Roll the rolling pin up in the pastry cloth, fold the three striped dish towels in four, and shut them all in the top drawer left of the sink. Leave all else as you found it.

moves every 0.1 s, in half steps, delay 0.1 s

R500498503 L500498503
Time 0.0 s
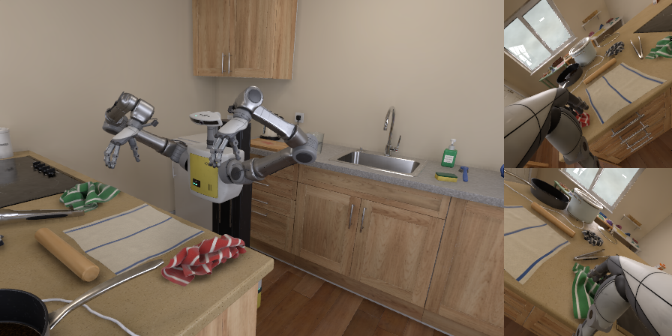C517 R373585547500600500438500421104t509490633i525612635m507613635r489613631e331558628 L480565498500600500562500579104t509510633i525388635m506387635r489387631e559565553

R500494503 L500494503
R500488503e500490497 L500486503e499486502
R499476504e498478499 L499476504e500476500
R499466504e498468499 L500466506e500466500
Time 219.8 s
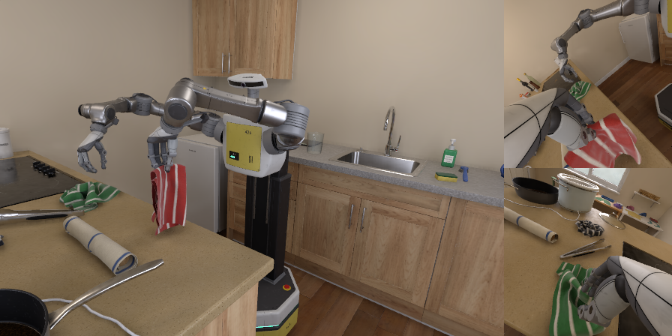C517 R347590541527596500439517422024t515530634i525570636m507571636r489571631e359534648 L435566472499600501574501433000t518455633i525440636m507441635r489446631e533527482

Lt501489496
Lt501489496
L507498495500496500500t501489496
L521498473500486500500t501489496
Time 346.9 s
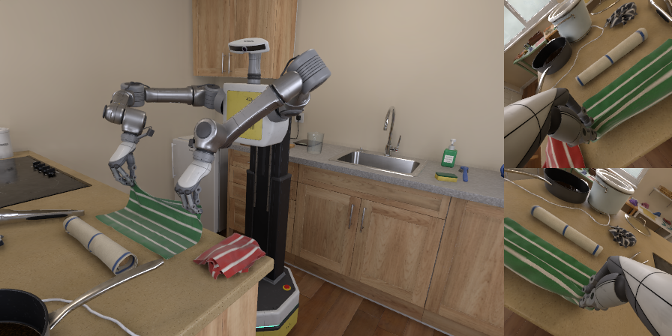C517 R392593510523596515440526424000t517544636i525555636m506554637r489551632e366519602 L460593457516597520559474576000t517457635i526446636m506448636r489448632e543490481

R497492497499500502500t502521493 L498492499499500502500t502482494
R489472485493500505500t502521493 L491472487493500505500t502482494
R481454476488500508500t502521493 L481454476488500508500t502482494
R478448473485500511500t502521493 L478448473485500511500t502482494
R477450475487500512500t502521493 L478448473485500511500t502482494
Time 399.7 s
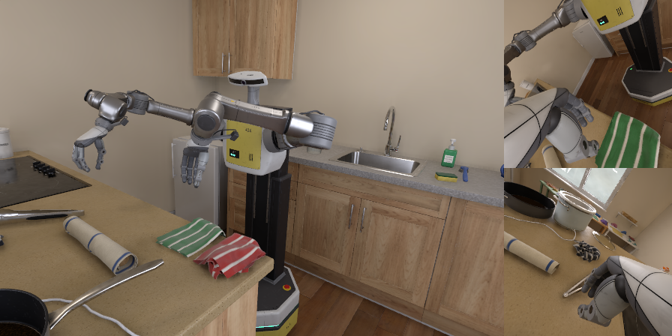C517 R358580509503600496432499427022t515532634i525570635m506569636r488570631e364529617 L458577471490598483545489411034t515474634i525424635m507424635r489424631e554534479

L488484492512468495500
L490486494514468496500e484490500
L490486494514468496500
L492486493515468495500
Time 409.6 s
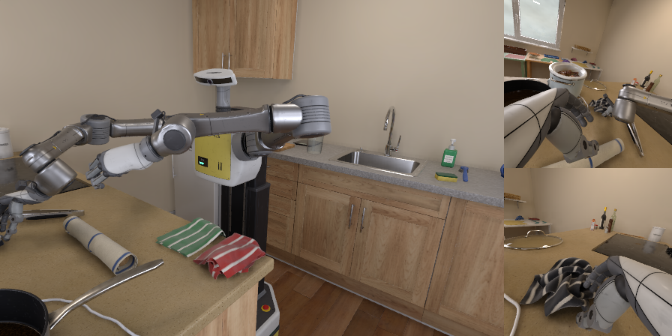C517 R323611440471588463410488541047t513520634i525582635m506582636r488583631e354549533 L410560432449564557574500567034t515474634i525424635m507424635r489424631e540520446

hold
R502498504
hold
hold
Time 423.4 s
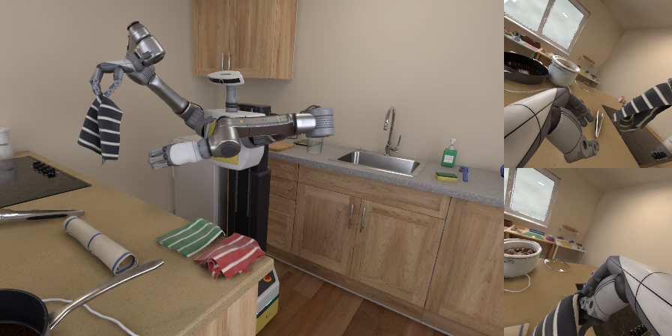C517 R374515509477593471408469476000t518545632i524560635m507560634r489556632e374493608 L428561482427538557562500579034t515474634i525424635m507424635r489424631e561531509

Rt500508497
Rt500508497
Rt500508497 L499498504
Rt500508497
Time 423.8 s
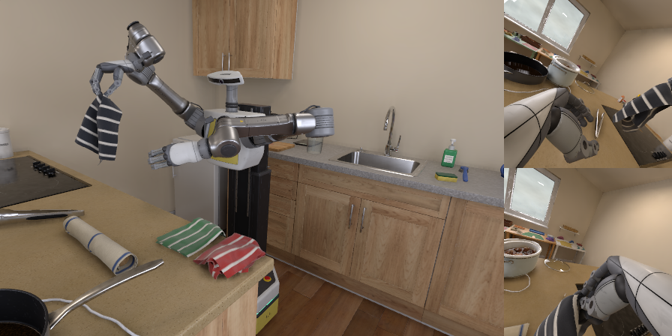C517 R374515509477593471408469476000t518545632i524560635m507560634r489556632e374493608 L428561482427538557562500579034t515474634i525424635m507424635r489424631e561531509

Rt500508497
Rt500508497
Rt500508497
Rt500508497
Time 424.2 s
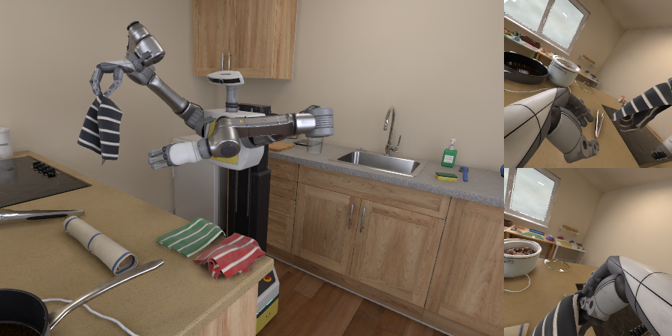C517 R374515509477593471408469476000t518545632i524560635m507560634r489556632e374493608 L428561482427538557562500579034t515474634i525424635m507424635r489424631e561531509

Rt500508497
Rt500508497
Rt500508497
Rt500508497
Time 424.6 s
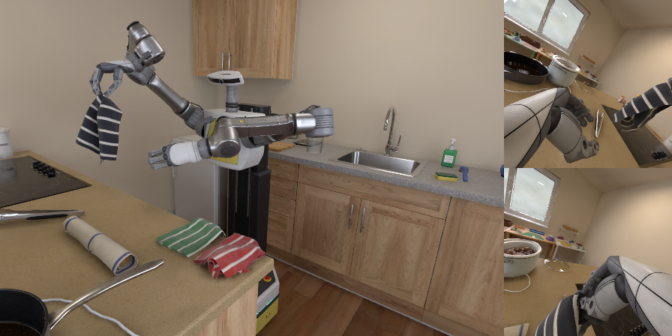C517 R374515509477593471408469476000t518545632i524560635m507560634r489556632e374493608 L428561482427538557562500579034t515474634i525424635m507424635r489424631e561531509

Rt500508497
Rt500508497
Rt500508497
Rt500508497
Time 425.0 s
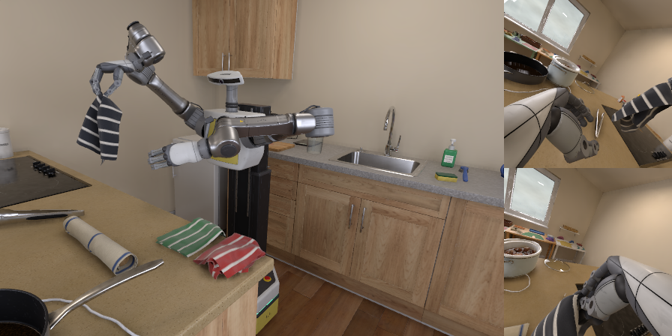C517 R374515509477593471408469476000t518545632i524560635m507560634r489556632e374493608 L428561482427538557562500579034t515474634i525424635m507424635r489424631e561531509

Rt500508497
Rt500508497
Rt500508497
Rt500508497
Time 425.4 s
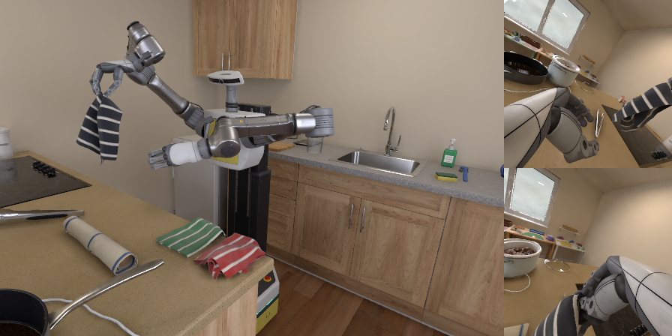C517 R374515509477593471408469476000t518545632i524560635m507560634r489556632e374493608 L428561482427538557562500579034t515474634i525424635m507424635r489424631e561531509

Rt500508497
Rt500508497
Rt500508497
Rt500508497
Rt500508497
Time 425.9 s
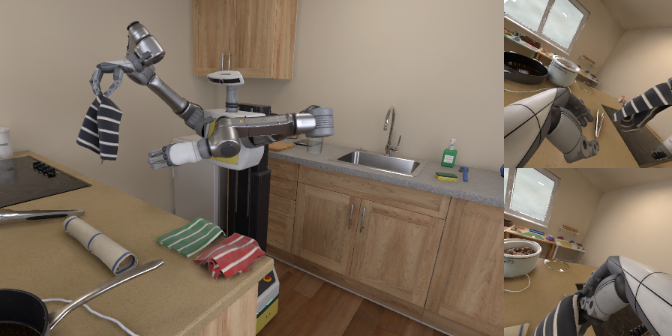C517 R374515509477593471408469476000t518545632i524560635m507560634r489556632e374493608 L428561482427538557562500579034t515474634i525424635m507424635r489424631e561531509

Rt500508497
Rt500508497
Rt500508497 Le500520494
Rt500508497 Le504534493
Rt500508497 Le501542490
Rt500508497 Le502544491
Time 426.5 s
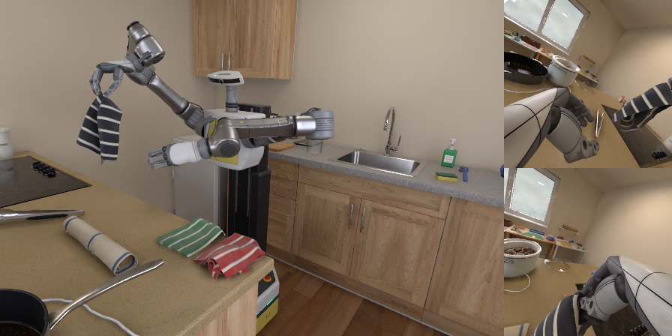C517 R374515509477593471408469476000t518545632i524560635m507560634r489556632e374493608 L428561482427538557562500579034t515474634i525424635m507424635r489424631e561534509

Rt500508497 L498498506e502548491
Rt500508497 Le502554491
Rt500508497 Le498556490
Rt500508497 Lt500501500i500499500m500499500r500499500e495560490
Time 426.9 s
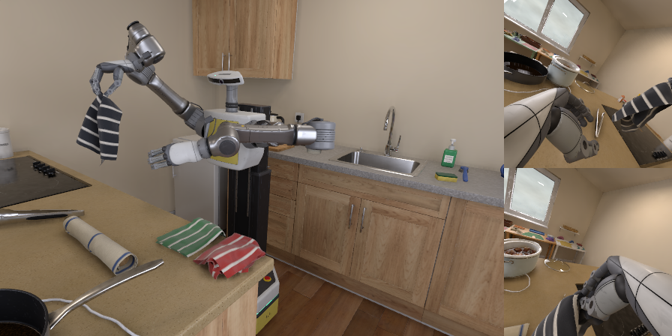C517 R374515509477593471408469476000t518545632i524560635m507560634r489556632e374493608 L428560483427538557562500579034t515474634i525424635m507424635r489424631e563543507

Rt500508497 L493498508495494496500t499504500i500496500m500495500r500496500e495540493
Rt500508497 L483494514489486491500m500496500r500496500e494512495
Rt500508497 L475488523484482488500
Rt500508497 L471490525482480487500
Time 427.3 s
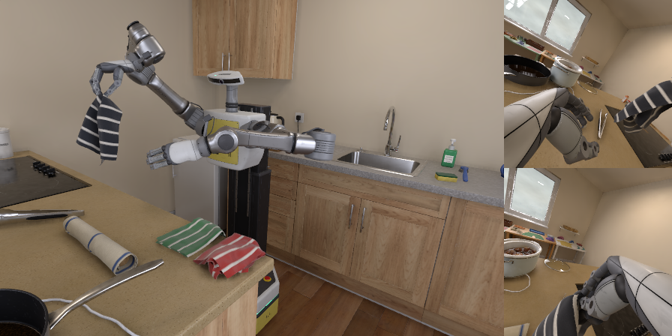C517 R375515508477593471408469476000t518545632i524560635m507560634r489556632e374493608 L426561483426543552558501582040t514477634i525421635m507420635r489420631e562550506

Rt500508497 L469492524482480487500
Rt500508497 L468492522482480487500
Rt500508497 L467492519481480486500
Rt500508497 L465492520482480484500
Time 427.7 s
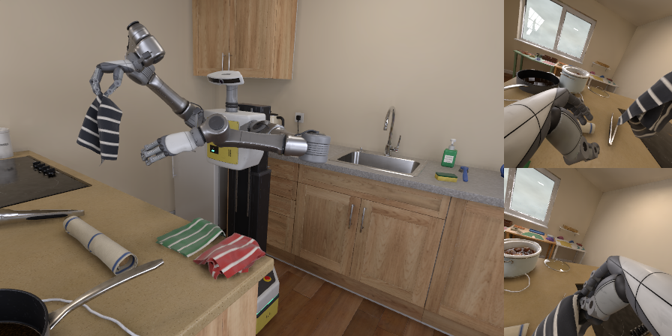C517 R374515509477593471408469476000t518545632i524560635m507560634r489556632e374493608 L420560487425556534545507589042t514478634i525420635m507420635r489419631e556553503

Rt500508497 L463494521483480486500
Rt500508497 L462496523483478486500
Rt500508497 L459496520485478484500e416494478
Rt500508497 L455496522486478483500e410486478
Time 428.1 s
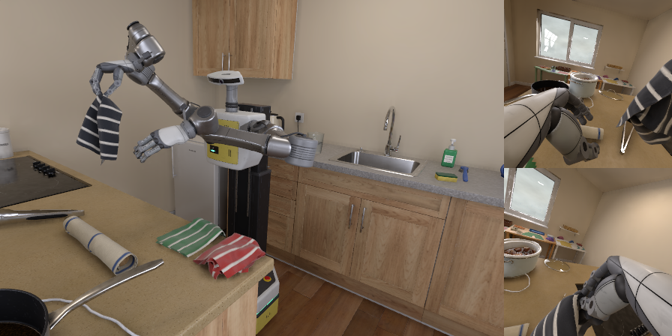C517 R374515509477593471408469476000t518545632i524560635m507560634r489556632e374493608 L413559489427567515532514594042t514478634i525420635m507420635r489419631e543555499

Rt500508497 L453498520486478483500e400484485
Rt500508497 L450498521486478483500
Rt500508497 L450498518487480481500
Rt500508497 L453498518486480480500
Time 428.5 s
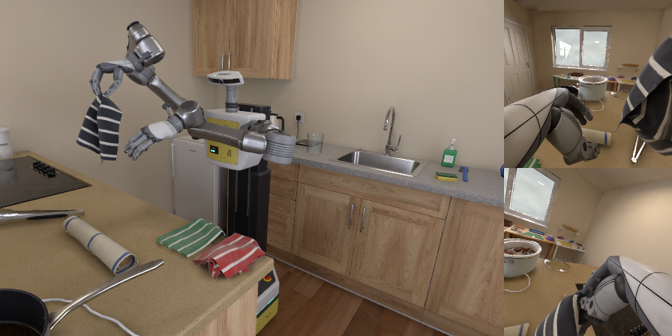C517 R374515509477593471408469476000t518545632i524560635m507560634r489556632e374493608 L403559492435576496518521596042t514478634i525420635m507420635r489419631e523551495

Rt500508497 L459500514487482484500
Rt500508497 L461500511492488491500
Rt500508497 L465502507
Rt500508497 L468502504498498499500
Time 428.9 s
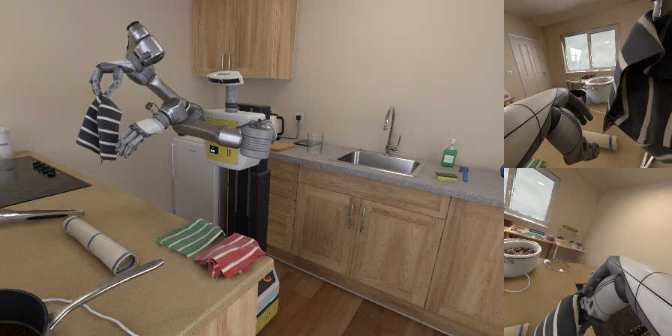C517 R374515509477593471408469476000t518545632i524560635m507560634r489556632e374493608 L394559494444581482509527596042t514478634i525420635m507420635r489419631e505548496

Rt500508497 L469504502e470500504
Rt500508497 L469504502
Rt500508497 L472502502
Rt500508497 L473504501
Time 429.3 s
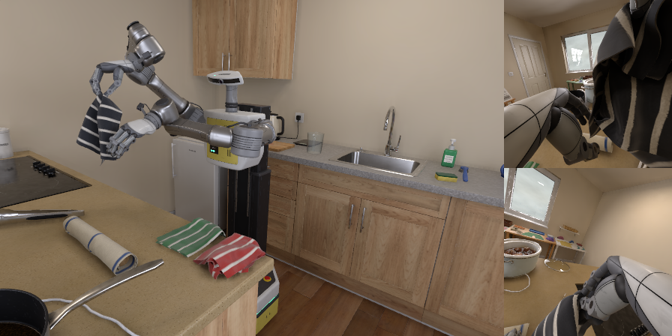C517 R374515509477593471408469476000t518545632i524560635m507560634r489556632e374493608 L387560494445582481508527596042t514478634i525420635m507420635r489419631e498547497

Rt500508497 L483502498
Rt500508497
Rt500508497 L500498503
Rt500508497
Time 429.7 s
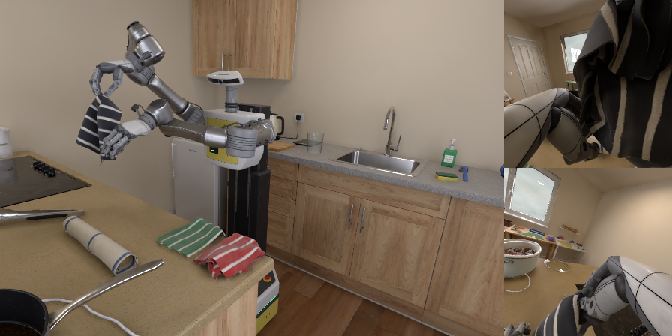C517 R374515509477593471408469476000t518545632i524560635m507560634r489556632e374493608 L383561494445582481508528596042t514478634i525420635m507420635r489419631e494548498

Rt500508497
Rt500508497
Rt500508497
Rt500508497
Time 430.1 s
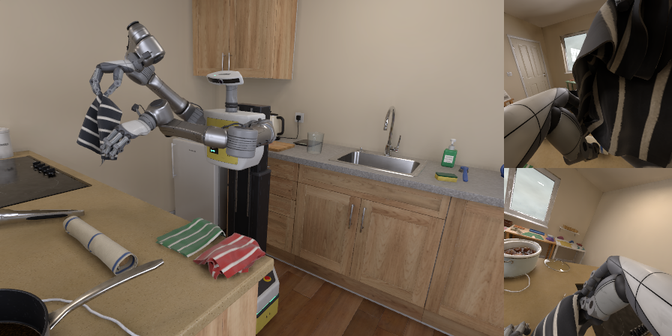C517 R374515509477593471408469476000t518545632i524560635m507560634r489556632e374493608 L383561494445581481508528596042t514478634i525420635m507420635r489419631e494548498

Rt500508497
Rt500508497
Rt500508497
Rt500508497
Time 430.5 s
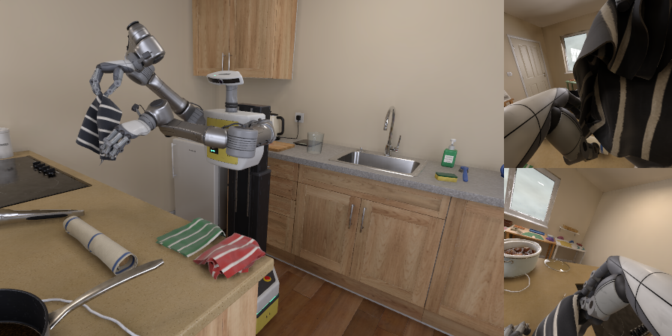C517 R374515509477593471408469476000t518545632i524560635m507560634r489556632e374493608 L383561494445581481508528596042t514478634i525420635m507420635r489419631e494548498

Rt500508497
Rt500508497
Rt500508497
Rt500508497 L513496503
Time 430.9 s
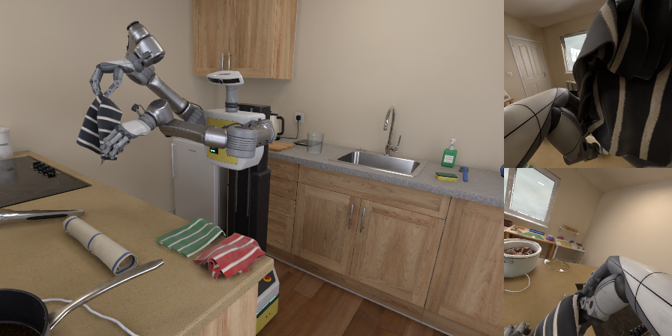C517 R374515509477593471408469476000t518545632i524560635m507560634r489556632e374493608 L383561494445581481508528596042t514478634i525420635m507420635r489419631e494548498

Rt500508497 L532494506
Rt500508497 L544492507
Rt500508497 L546490505
Rt500508497 L543490503502502501500e542496494
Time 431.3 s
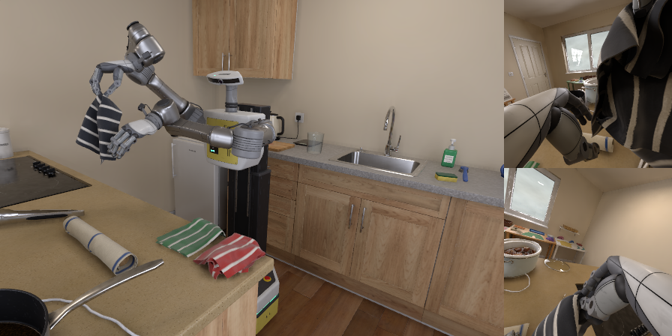C517 R374515509477593471408469476000t518545632i524560635m507560634r489556632e374493608 L390560494445581481508528596042t514478634i525420635m507420635r489419631e499548497

Rt500508497 L539492497505506504500e553500493
Rt500508497 L541494493509512508500e569508494
Rt500508497 L540494490512516513500
Rt500508497 L540494487515518516500
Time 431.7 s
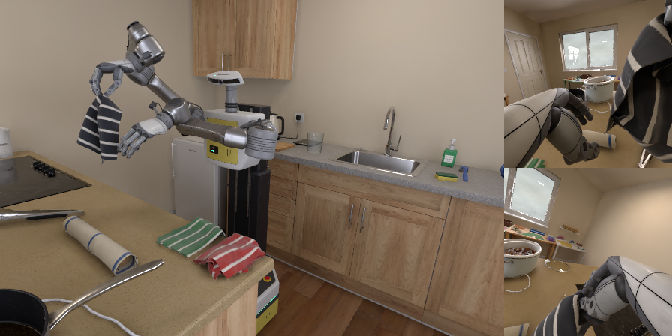C517 R374515509477593471408470476000t518545632i524560635m507560634r489556632e374493608 L399559493440579488513524596042t514478634i525420635m507420635r489419631e511548495

Rt500508497 L540494487517520517500
Rt500508497 L539494486517520517500
Rt500508497 L537494487517520517500
Rt500508497 L537494487516520519500
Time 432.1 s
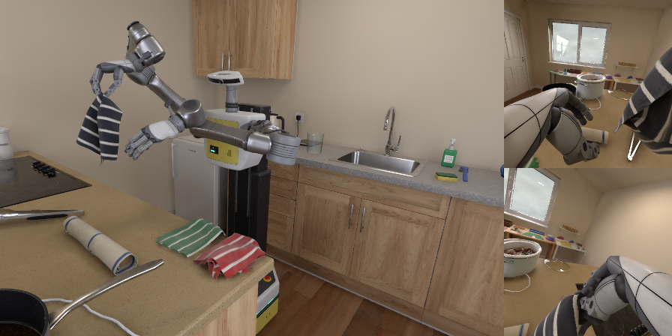C517 R375515509477593471408469476000t518545632i524560635m507560634r489556632e374493608 L407558490431572507524514596042t514478634i525420635m507420635r489419631e529552496

Rt500508497 L537494485516522519500
Rt500508497 L536496483517522517500e574502519
Rt500508497 L536496483517520517500
Rt500508497 L535496480517520517500
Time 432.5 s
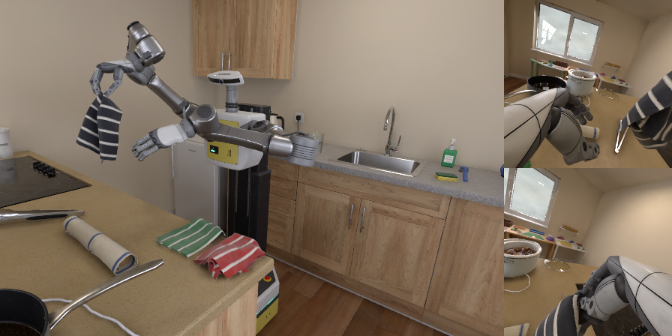C517 R375515509477593471408469476000t518545632i524560635m507560634r489556632e374493608 L414557487425561526538507592042t514478634i525420635m507420635r489419631e546554499

R499498504t500508497 L534498479517520517500
Rt500508497 L532496478517520517500
Rt500508497 L532496478517520517500
Rt500508497 L523496483511514515500
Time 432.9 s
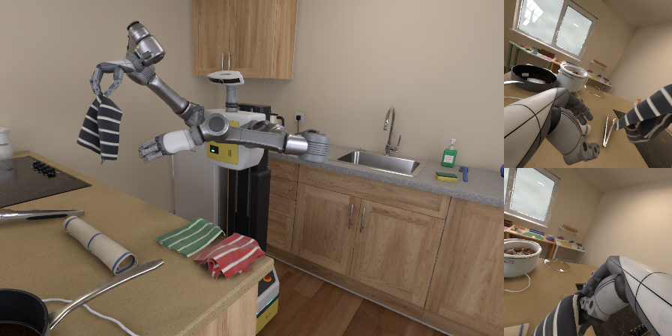C517 R374515509477593471408469476000t518545632i524560635m507560634r489556632e374493608 L421556483424546545551501586042t514478634i525420635m507420635r489419631e557552504

Rt500508497 L511496494
Rt500508497 L502498501502500501500
Rt500508497
Rt500508497
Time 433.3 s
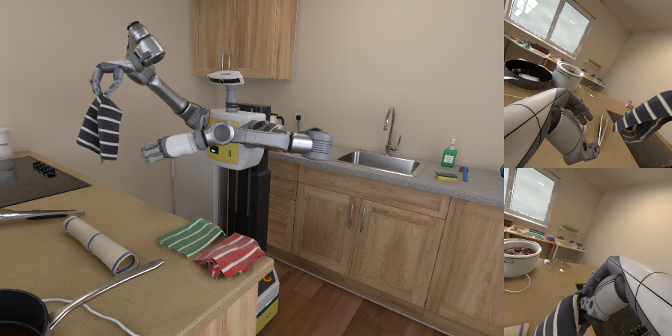C517 R374515509477593471408469476000t518545632i524560635m507560634r489556632e374493608 L423555481423540550555500584042t514478634i525420635m507420635r489419631e560550505

Rt500508497
Rt500508497
Rt500508497
Rt500508497e497498495 Le497492497
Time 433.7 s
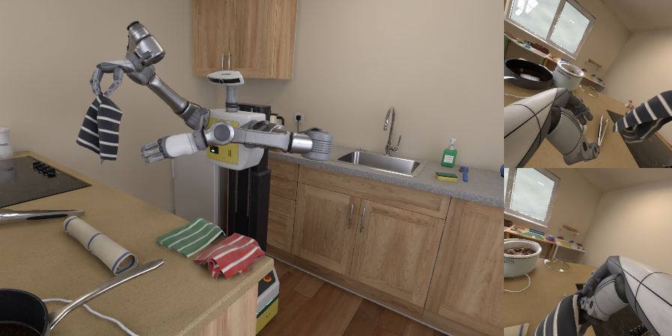C517 R374515509477593471408469476000t518545632i524560635m507560634r489556632e374493608 L423556481423540550554500584042t514478634i525420635m507420635r489419631e560551505

R499500504t500508497 L499500504
Rt500508497e494490495 Le497488497
Rt500508497e492486493 Le497488497
Rt500508497e490482494 Le497484497
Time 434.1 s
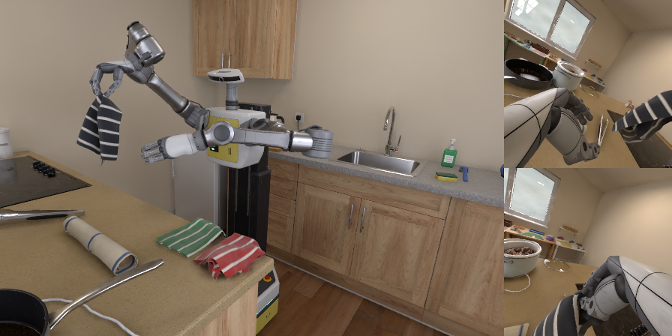C517 R374515509477593470408469476000t518545632i524560635m507560634r489556632e373491608 L423556481423540550554500584042t514478634i525420635m507420635r489419631e560549505

Rt500508497e490482494 Le497486497
Rt500508497e491480492 Le497484497
Rt500508497e489480491 Le497484497
Rt500508497e489478491 Le497484497
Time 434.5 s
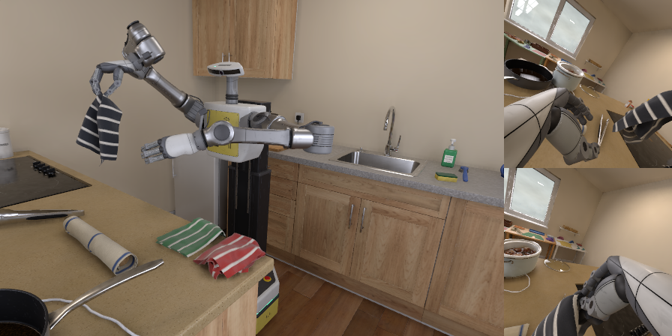C517 R374515509477593470408469476000t518545632i524560635m507560634r489556632e370486608 L423556481423540550554500584042t514478634i525420635m507420635r489419631e561544505

Rt500508497e489476491 Le497484497
Rt500508497e489476491 Le496484499
Rt500508497e491478489 Le496484499
Rt500508497e492478491 Le496486499
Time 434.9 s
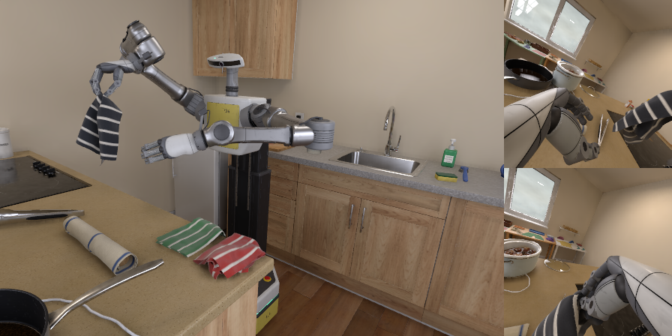C517 R374515509477593470408469476000t518545632i524560635m507560634r489556632e368481607 L423556481423540550554500584042t514478634i525420635m507420635r489419631e561540505

Rt500508497e492480491 Le496488499
Rt500508497e492480491 Le496488499
Rt500508497e495482490 Le496488499
Rt500508497e497486492 Le496490499
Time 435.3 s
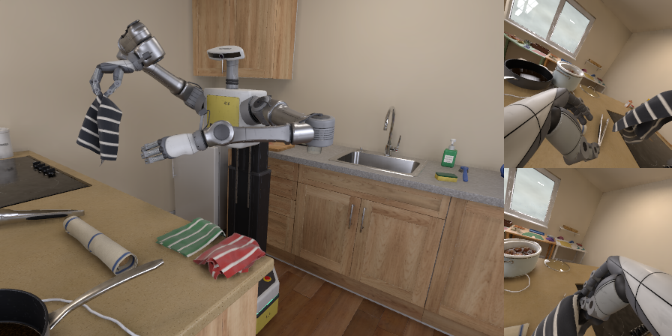C517 R374515509477593470408469476000t518545632i524560635m507560634r489556632e366475606 L423556481423541550554500584042t514478634i525420635m507420635r489419631e561537506

R502496504t500508497e497490492 L499496504e494492498
Rt500508497e497492492 Le496492499
Rt500508497
R499498504t500508497
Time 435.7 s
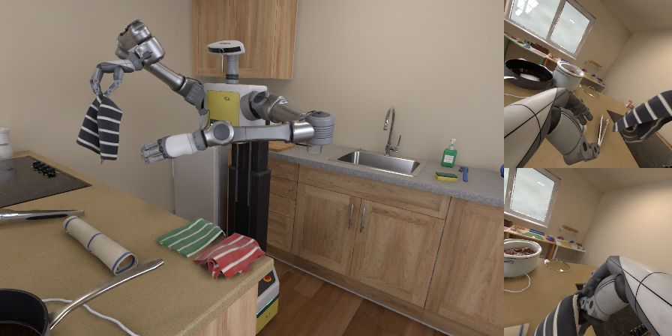C517 R375515509477593470408469476000t518545632i524560635m507560634r489556632e365472605 L423556481423540550554500584042t514478634i525420635m507420635r489419631e560535506

Rt500508497e501500496 Le496498499
Rt500508497
Rt500508497
Rt500508497 L500498506
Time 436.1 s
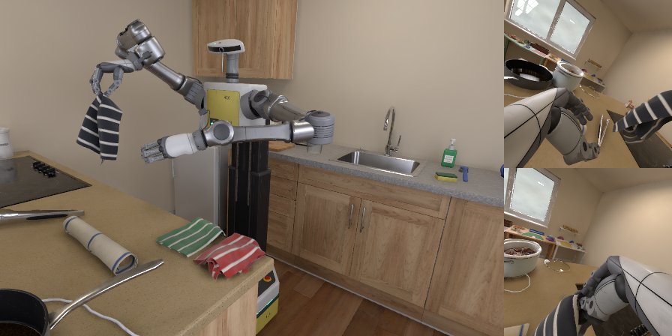C517 R374515509477593471408469476000t518545632i524560635m507560634r489556632e365471605 L423556481423540550554500584042t514478634i525420635m507420635r489419631e560535506

Rt500508497
Rt500508497
Rt500508497
Rt500508497
R500498506498502499500t500508497
R501496508495514496500t500508497
R502496510491526492500t500508497
R503496508489532491500t500508497
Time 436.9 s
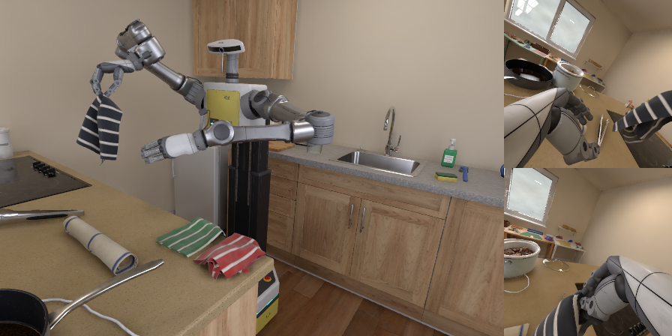C517 R375515509477593470407470480000t518545632i524560635m507560634r489556632e365471604 L423556481423540550554500584042t514478634i525420635m507420635r489419631e561535506

R503496508489532491500t500508497
R503496508491532492500t500508497e527496478
R502496510491532492500t500508497e531488482
R502496510489532491500t500508497e534484485
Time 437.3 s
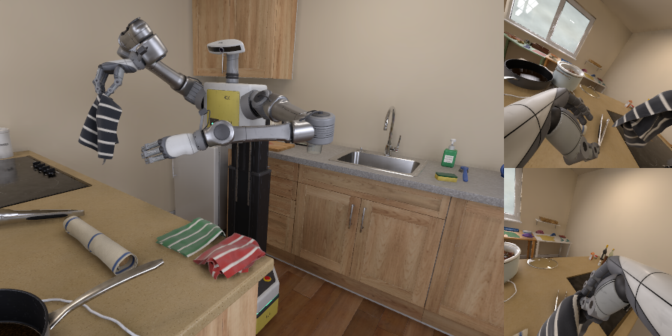C517 R375515510476592469403476505000t518545632i524560635m507560634r489556632e370471600 L423556481423540550554500584042t514478634i525420635m507420635r489419631e561535506

R502496510491530489500t500508497e533484486
R503494508491530489500t500508497e533488483
R503496508489532491500t500508497e533490483
R503496508489532491500t500508497e533492483
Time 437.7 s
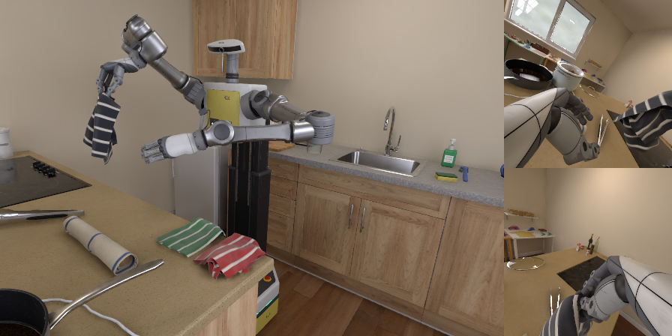C517 R376514511475591467405485528000t518545632i524560635m507560634r489556632e376467598 L423556481423540550554500584042t514478634i525420635m507420635r489419631e561535506

R503496508492532491500t500508497e533492483
R503496508491530489500t500508497e530494484
R503496508491530489500t500508497e527498484
R503496508492530488500t500508497e527500484
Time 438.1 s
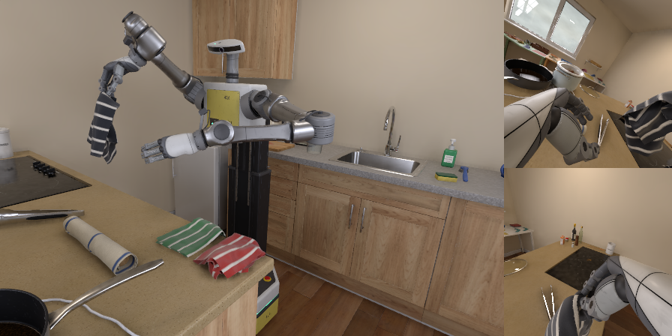C517 R377514512474591467414494551000t518545632i524560635m507560634r489556632e382464596 L423556481423540550554500584042t514478634i525420635m507420635r489419631e560535506

R503496508492530488500t500508497e527500484
R505496507491532489500t500508497e527502484
R506496508491532489500t500508497e526502483
R506496508492530488500t500508497e523504486
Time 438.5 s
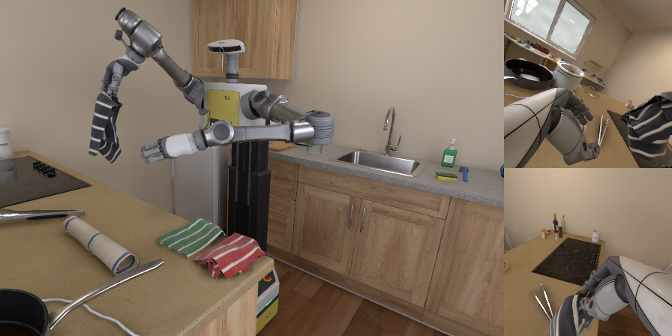C517 R378513513474591467428505570000t518545632i524560635m507560634r489556632e387463594 L423556481423540550554500584042t514478634i525420635m507420635r489419631e560535506

R505496507492530488500t500508497e520508486
R505496507491530489500t500508497e522508484
R505496507491532489500t500508497e517508486
R506496505491530487500t500508497e510516482
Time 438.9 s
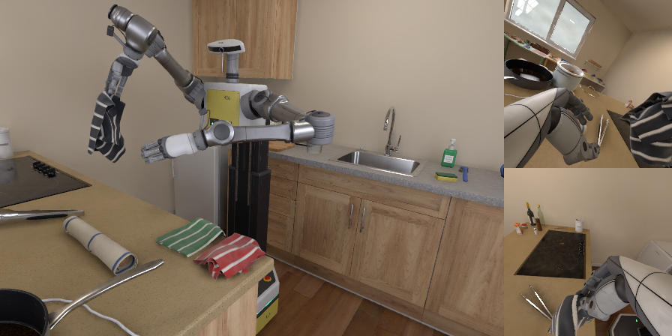C517 R379513513473591467447515583000t518545632i524560635m507560634r489556632e391463592 L423556481423540550554500584042t514478634i525420635m507420635r489419631e560535506

R506498505491530487500t500508497e504522483
R503498505492530488500t500508497e506520484
R502498504491532489500t500508497
R503498503491532489500t500508497
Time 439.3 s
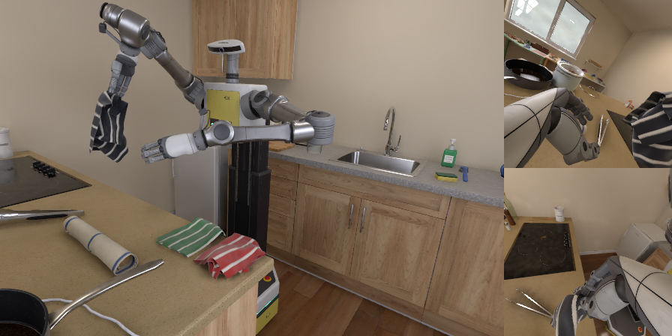C517 R380513513474591467469525592000t518545632i524560635m507560634r489556632e392465590 L423556481423540550554500584042t514478634i525420635m507420635r489419631e560535506

R505498504492530488500t500508497
R502498504492530488500t500508497
R500500503492532488500t500508497
R502500504492532488500t500508497
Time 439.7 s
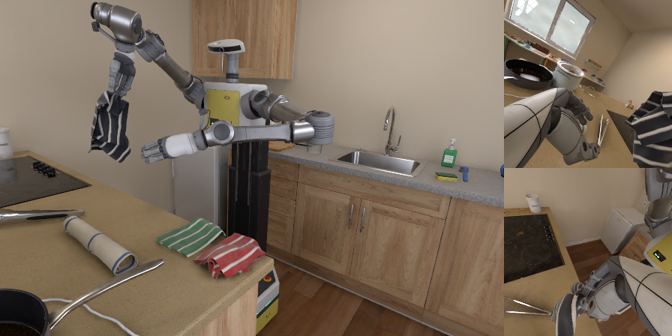C517 R381512513474591467494532594000t518545632i524560635m507560634r489556632e391468588 L423556481423540550554500584042t514478634i525420635m507420635r489419631e561535506

R503500503492530488500t500508497
R502498504492530488500t500508497e502520486
R502498504492532488500t500508497
R502498504492530488500t500508497
